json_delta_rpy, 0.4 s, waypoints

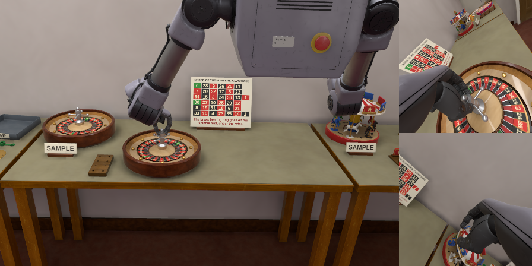R 532 -329 439, 15 -14 -98, 99 -3 16, 10, tips 15 29 124, 22 64 126, 5 44 74, -11 40 66, -27 38 59. L 447 364 131, 0 1 -100, -53 85 1, 16, tips 15 -31 124, 22 -62 125, 5 -63 125, -12 -42 56, -28 -40 51. Base. Camera -889 249 764, 90 -3 -43, -2 -100 3

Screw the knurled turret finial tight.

{"right": {"position": {"x": -0.1, "y": 0.0, "z": 0.1}}, "left": {"position": {"x": 0.5, "y": -0.3, "z": -0.2}, "rotation": {"roll": -0.7, "pitch": 0.3, "yaw": -48.9}, "grip": 0.02, "thumb": {"thumb_x": 2.4, "thumb_y": -25.8, "thumb_z": -10.0}, "index": {"index_x": -0.9, "index_y": 13.3, "index_z": -4.6}, "middle": {"middle_x": 0.0, "middle_y": 13.7, "middle_z": -5.9}, "ring": {"ring_x": 0.1, "ring_y": 0.0, "ring_z": -0.1}, "little": {"little_x": 0.4, "little_y": 0.7, "little_z": 0.6}}, "base": {"forward": 0.2, "left": 0.5, "turn_left": 0.0}}
